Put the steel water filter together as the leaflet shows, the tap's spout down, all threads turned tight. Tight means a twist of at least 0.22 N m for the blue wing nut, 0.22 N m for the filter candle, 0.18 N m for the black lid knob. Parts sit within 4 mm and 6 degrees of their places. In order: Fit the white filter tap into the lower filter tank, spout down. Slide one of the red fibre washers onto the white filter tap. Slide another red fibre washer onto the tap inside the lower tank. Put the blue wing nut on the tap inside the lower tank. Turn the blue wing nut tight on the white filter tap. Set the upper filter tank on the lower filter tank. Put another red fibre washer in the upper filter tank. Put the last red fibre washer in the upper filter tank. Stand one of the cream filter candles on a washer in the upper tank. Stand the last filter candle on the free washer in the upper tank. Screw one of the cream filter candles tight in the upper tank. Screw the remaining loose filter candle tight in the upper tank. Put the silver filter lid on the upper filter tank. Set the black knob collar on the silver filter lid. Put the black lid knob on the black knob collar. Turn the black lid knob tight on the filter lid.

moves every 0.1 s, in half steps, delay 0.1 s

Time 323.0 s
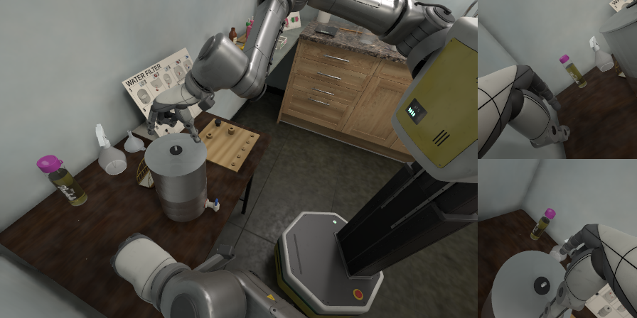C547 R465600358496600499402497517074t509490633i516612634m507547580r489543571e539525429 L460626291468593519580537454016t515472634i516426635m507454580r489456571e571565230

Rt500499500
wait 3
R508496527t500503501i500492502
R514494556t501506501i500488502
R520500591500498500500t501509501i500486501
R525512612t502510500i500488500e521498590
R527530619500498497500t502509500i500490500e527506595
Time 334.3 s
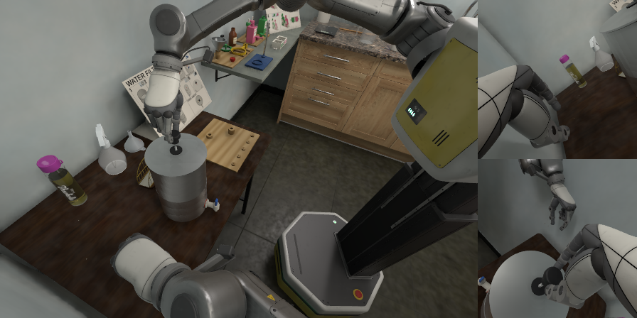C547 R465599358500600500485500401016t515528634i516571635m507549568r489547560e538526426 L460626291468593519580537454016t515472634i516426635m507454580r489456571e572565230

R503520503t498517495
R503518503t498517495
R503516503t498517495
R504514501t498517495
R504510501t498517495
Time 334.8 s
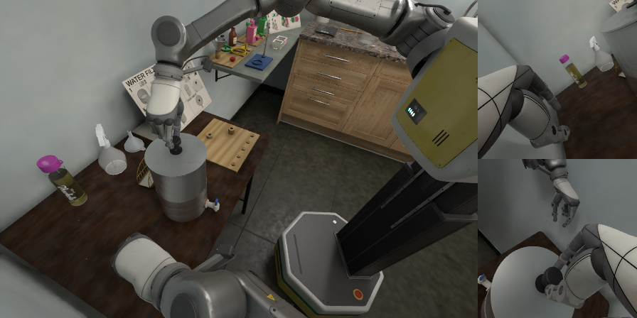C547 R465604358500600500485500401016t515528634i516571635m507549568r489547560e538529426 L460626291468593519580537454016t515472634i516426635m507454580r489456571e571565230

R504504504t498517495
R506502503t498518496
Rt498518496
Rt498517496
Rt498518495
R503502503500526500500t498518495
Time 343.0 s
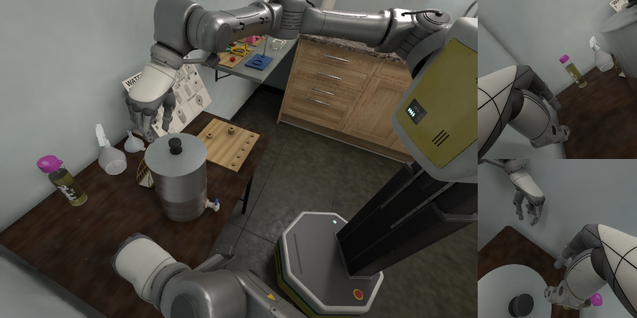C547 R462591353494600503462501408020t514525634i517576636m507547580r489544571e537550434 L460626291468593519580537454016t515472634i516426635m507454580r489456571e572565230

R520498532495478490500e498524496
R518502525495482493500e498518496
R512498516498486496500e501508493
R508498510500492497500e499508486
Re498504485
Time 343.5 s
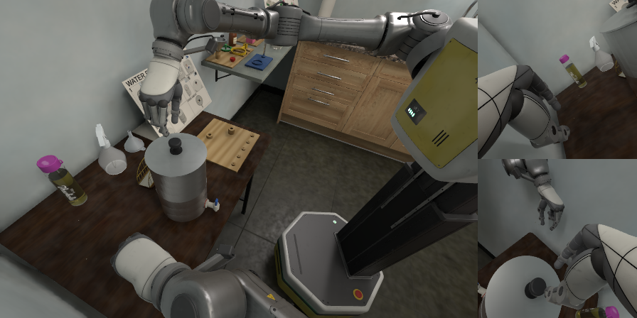C547 R465591358500600500476500403020t514525634i517576636m507547580r489544571e538554436 L460626291468593519580537454016t515472634i516426635m507454580r489456571e572565230

hold
hold
hold
hold
R503506503499498501500t500502500i499497500
R504514504499494501500t501505500i500494500
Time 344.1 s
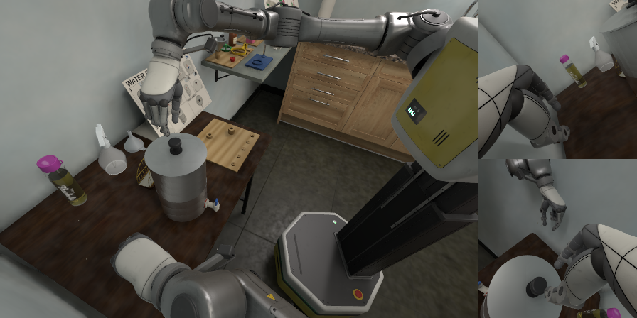C547 R465592358500600500477500403019t515526634i516575636m507547580r489544571e538554435 L460626291468593519580537454016t515472634i516426635m507454580r489456571e572565230

R504524504499494501500t501508500i500491500
R503528503500494500500t501509501i500494500
R503526503500494500500t500503500i500494500
R503522503500494500500t500503500
R503516503500494500500t500503499i501495499
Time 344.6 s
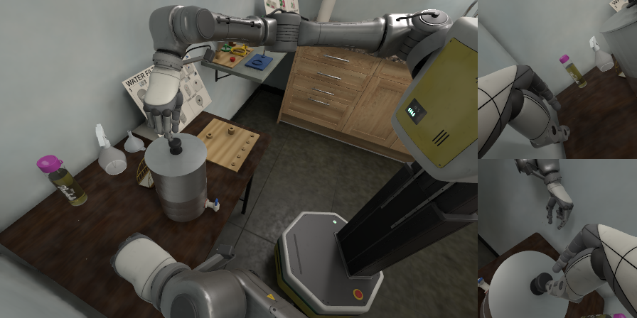C547 R465598358500600500483500402006t516534634i517566636m507547580r489544571e538558434 L460626291468593519580537454016t515472634i516426635m507454580r489456571e572565230

R503510503t501509498i502491497m500500498r500500498
Rt500501500i500501500m500499500r500499500
Ri499503501m500500501r500500501
Rm500500501
hold
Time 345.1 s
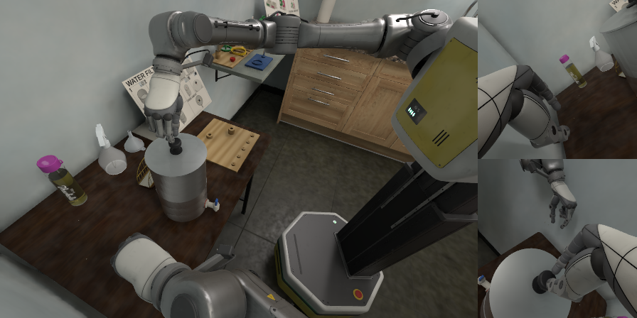C547 R465600358500600500484500401003t516536634i517565636m507547580r489544572e538559434 L460626291468593519580537454016t515472634i516426635m507454580r489456571e572565230

R504498501499502501500
R504500501499516501500
R504502501499528499500
R506506503499522499500
R503508503
R503512503
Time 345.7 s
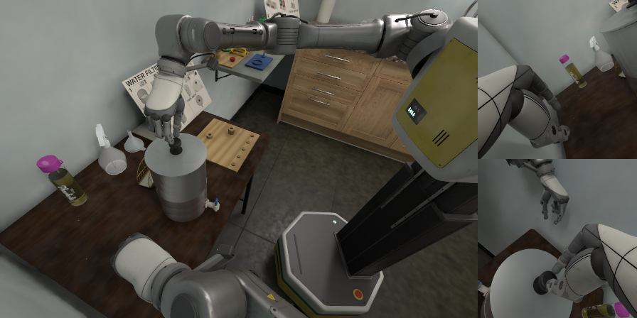C547 R465601358500600499470499404004t516536634i517565636m507547580r489544572e539561437 L460626291468593519580537454016t515472634i516426635m507454580r489456571e572565230

R503512503500508500500
R503510503501542499500
R503510503501582499500i500501500e512538525
R504510504500606500500e512550514
R503510503499614501500
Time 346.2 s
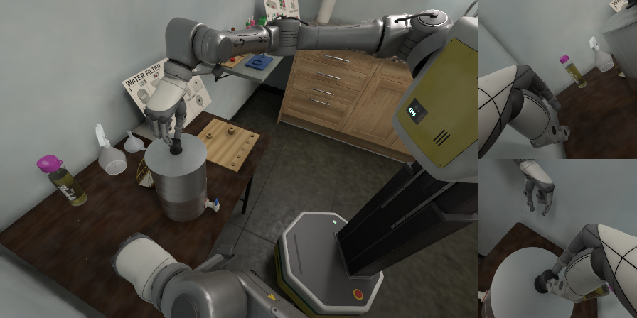C547 R465602358501600500436500423003t516537634i517565635m507547580r489544572e541566442 L460626291468593519580537454016t515472634i516426635m507454580r489456571e571565230

R503510500500616500500t500499501
R503510500500618500500
R503510500501618501500t500499501e489508414
R504510501501618501500e488494400
R503510500501618499500t500498501e493492380
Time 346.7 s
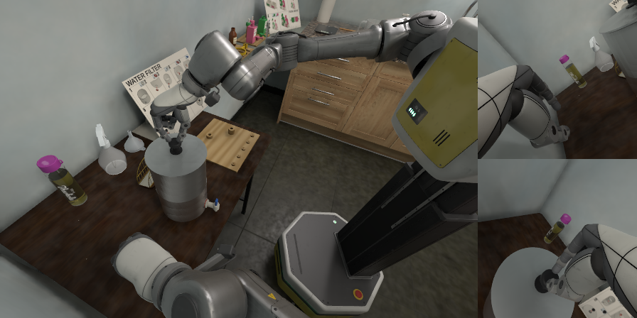C547 R465602359500600499401500517003t516537634i517565635m507547580r489544572e539569426 L460626291468593519580537454016t515472634i516426635m507454580r489456571e571565230

R503512500501618499500e495476369
R506512500504616498500e500444370
R504512501504610498500e507418371
R503504503503582500500t499497500e511430391
R503492503501540501500t499496500
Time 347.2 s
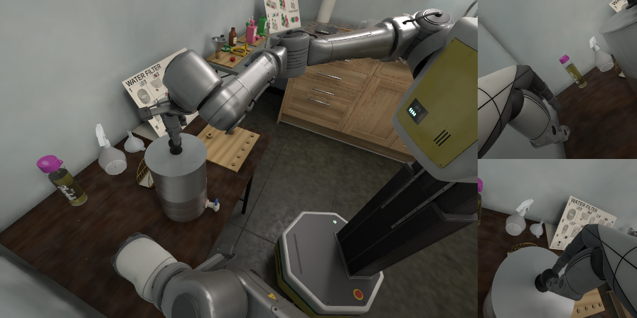C547 R465602358500600499461501592003t516538634i517566636m507547580r489544572e539555397 L460626291468593519580537454016t515472634i516426635m507454580r489456571e571565230

R503486503e503478476
hold
Rt500501500i500499500
hold
hold
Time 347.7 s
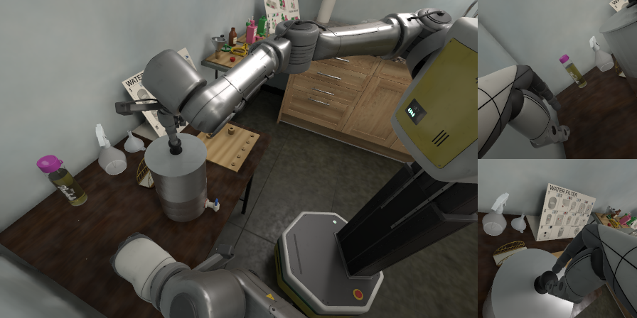C547 R465600359500600500471500596006t516535634i517565636m507547580r489544572e539552395 L460626291468593519580537454016t515472634i516426635m507454580r489456571e572565230

Rt500501500
hold
R506498505
R506498505
hold
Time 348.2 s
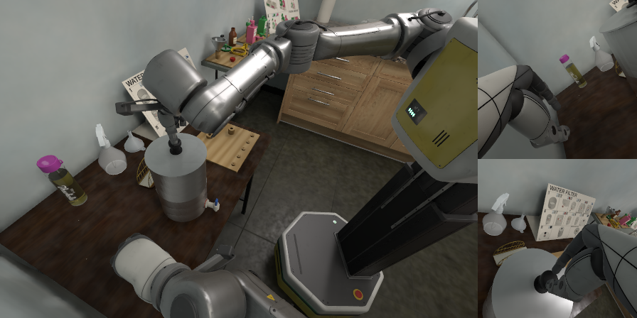C547 R465600359500600500470500596004t516536634i517565636m507547580r489544572e539552396 L460626291468593519580537454016t515472634i516426635m507454580r489456571e571565230

hold
R503498503500494500500
R503498503500458500500e490490556
R503498506500418500500e481478610
R503500508500394500500
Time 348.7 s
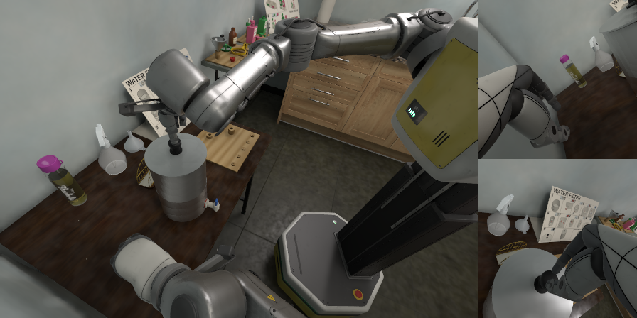C547 R465600358500600500452500588004t516536634i517565636m507547580r489544572e537550408 L460626290468593519580537454016t515472634i516426635m507454580r489456571e571565230

R505500507499386499500
R506500503499384499500
R503498500497382500500
R503498500497382500500
R503496503497382500500
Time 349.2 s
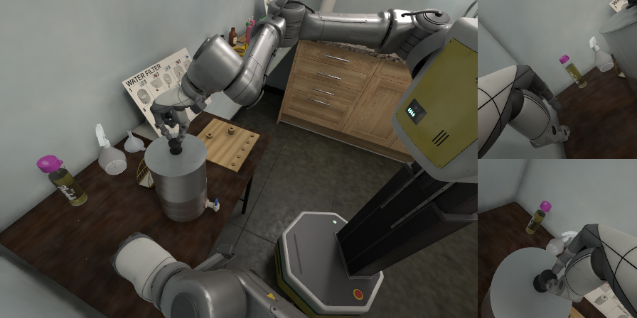C547 R465601358500600501400500493004t516536634i517565636m507547580r489544572e538550437 L460626291468593519580537454016t515472634i516426635m507454580r489456571e572565230

R502496504497388500500e514490556
R502496504497394500500
R500496503497398500500
R500494500497400500500
R501496501497410500500
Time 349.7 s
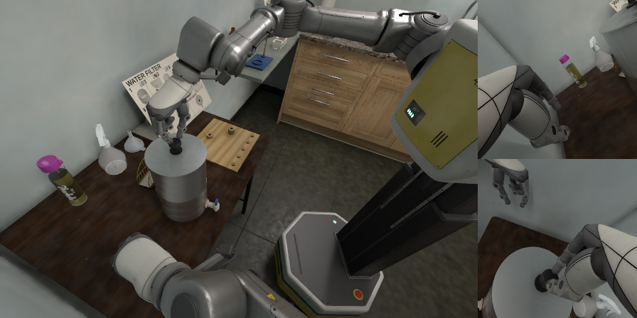C547 R465601359500600501448501415004t516536634i517565636m507547580r489544572e539548443 L460626291468593519580537454016t515472634i516426635m507454580r489456571e571565230

R503502500496444499500
R504508501
R504510504
R504510504500508500500
R503510503500540500500
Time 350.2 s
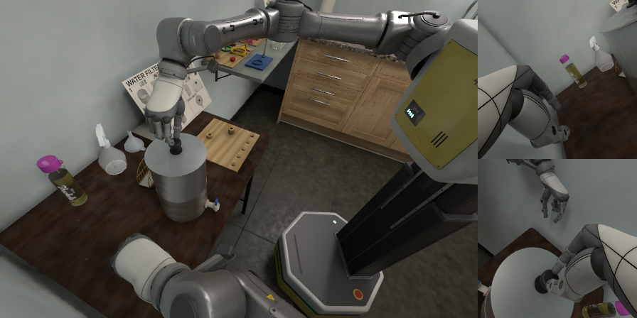C547 R465602358500600499470499405004t516536634i517565636m507547580r489544572e538550440 L460626291468593519580537454016t515472634i516426635m507454580r489456571e572565230

R503510503500574500500
R504510504500590500500i500501500e505480524
R504510504500594500500e499490504
R503510503500598500500e495500482 Le495500506
R503510503500608500500e490510458
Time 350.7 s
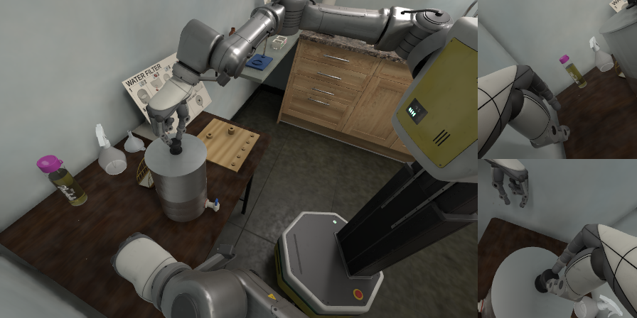C547 R465602359500600500417500445004t516537634i517566635m507547580r489544572e539546444 L460626291468593519580537454016t515472634i516426635m507454580r489456571e571565230

R503510503500616500500e484512431
R503510503500618500500t500499500i499500500e483516409
R503510503500620500500e485512392
R503510503501618501500i499500500e490516374
R503508503503618500500e498516360
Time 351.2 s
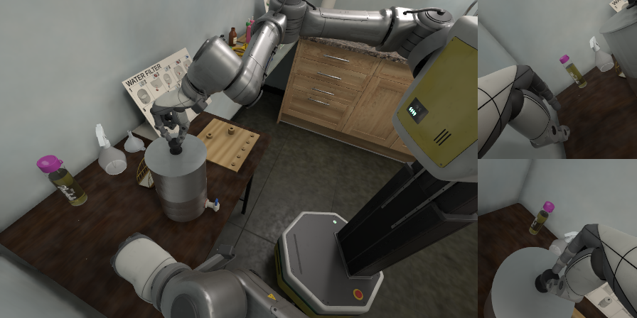C547 R465602359500600498410501543004t516536634i517565635m507547580r489544572e536548423 L460626291468593519580537454016t515472634i516426635m507454580r489456571e571566230

R504510501503614497500t500501500i500499500e509508348
R506510503503606500500t501508498i501493498m500500498r500500498e518490346
R507498501503570500500t501514496i502488496m500500496r500500497e519478387
R504488501501530501500t501516495i502486495r500500497
R504486504t501514496m500500497r500500497
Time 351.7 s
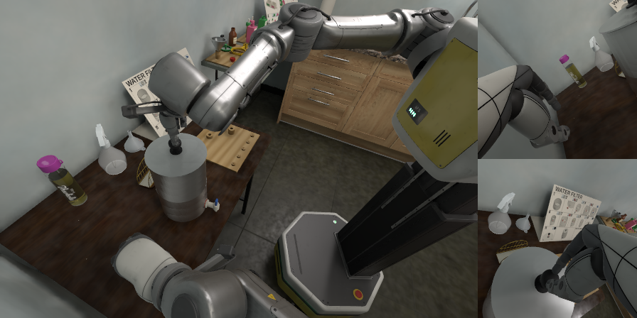C547 R465602359501600499470501595003t516537634i517565635m507547578r489544569e539545396 L460626290468593519580537454016t515472634i516426635m507454580r489456571e571565230

Rt501510497i502489497m500500497r500500497
Rt500504499i501496499m500500497r500500497
Rt500502499i500497499m500500497r500500497
Rm500500497r500501498
Rt499497501i499504501m500500502r500500506
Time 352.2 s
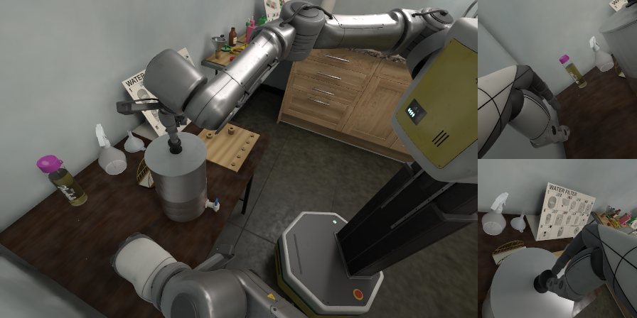C547 R465600359500600499471500596000t517539633i517561634m507548573r489544565e539544396 L460626290468593519580537454016t515472634i516426635m507454580r489456571e572565230

R502500504500480500500
R502500504500438500500
R503498506500404500500m500500502
R503498506499388501500m500500502e492480628
R504498504497382500500m500500502
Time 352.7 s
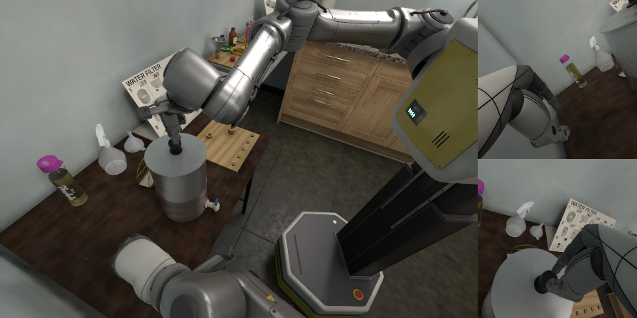C547 R465601359500600500429500571004t516536634i517565635m507547576r489544571e536541417 L460626291468593519580537454016t515472634i516426635m507454580r489456571e571565230

R504498501499382499500m500500502e507492612
R503498500497382500500m500500502
R501498501497382500500m500500502e514502586
R502496504497386500500
R502496504497396500500e510494539
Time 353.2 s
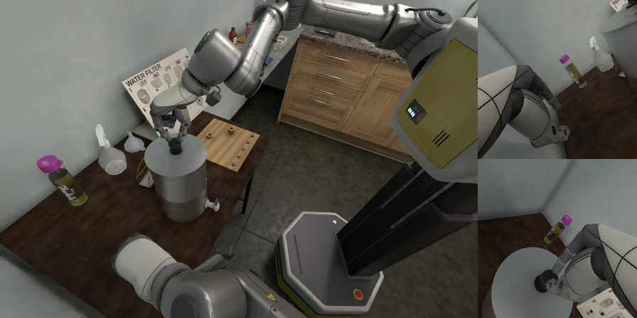C547 R465601358501600501404501473004t516536634i517565635m507547579r489544571e539539442 L460626291468593519580537454016t515472634i516426635m507454580r489456571e572565230

R501496501496406502500e505492515
R500496500496412502500
R499496501497414500500
R501498501499418499500e489532455
R504502501499446499500
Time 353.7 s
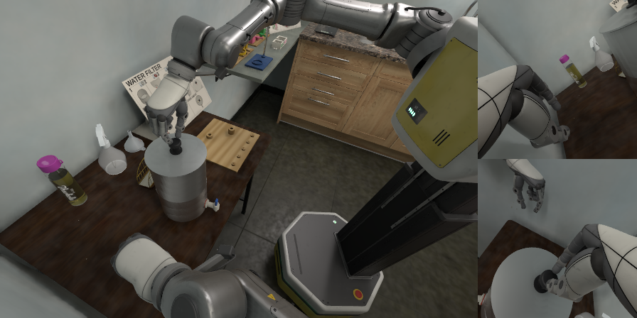C547 R465601359500600500455500411004t516536634i517565635m507547580r489544571e539541441 L460626290468593519580537454016t515472634i516426635m507454580r489456571e572565230

R506506500
R504508501
R504512504500506500500
R503510503500532500500e502480507
R503510503500560500500t500499500e505448513
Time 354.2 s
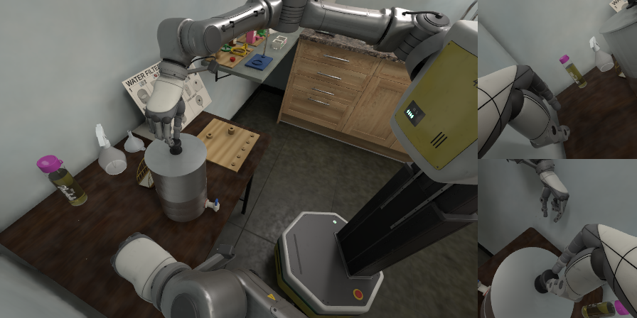C547 R465602358500600500467500406003t516537634i517566635m507547580r489544571e538540440 L460626291468593519580537454016t515472634i516426635m507454580r489456571e572565230

R503510503499576499500e509442511
R504510504499578499500e505450494
R503510503499578499500e502468486
R504510501500582500500i500499500
R506510503500596500500t500499501
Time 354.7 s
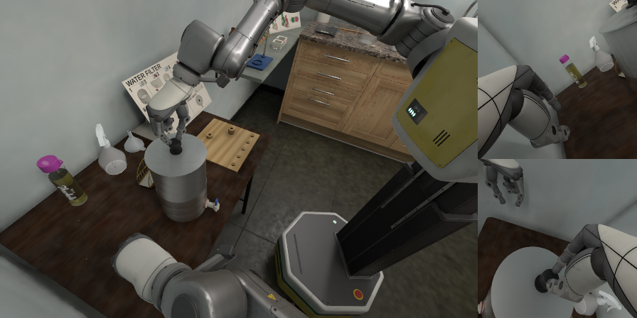C547 R465602358501600500416500446004t516536634i517565635m507547580r489544571e540527440 L460626290468593519580537454016t515472634i516426635m507454580r489456571e571565230

R504510501500610500500e487508437
R504510501500616500500t500498501e486506411
R504510501501618501500e486512390
R503510503501620501500e490524377
R503510503503618500500e498534368
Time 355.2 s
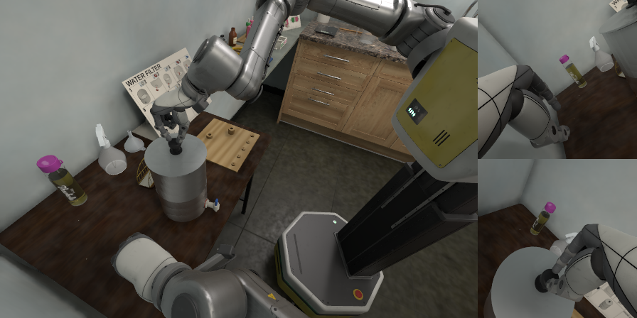C547 R465602359500600498414501550004t516536634i517565635m507547580r489544571e537528419 L460626290468593519580537454016t515472634i516426635m507454580r489456571e571565230

R504510501503612500500t500498500
R503510500503606500500
R504502501503574500500
R506490500501534501500
R506488503
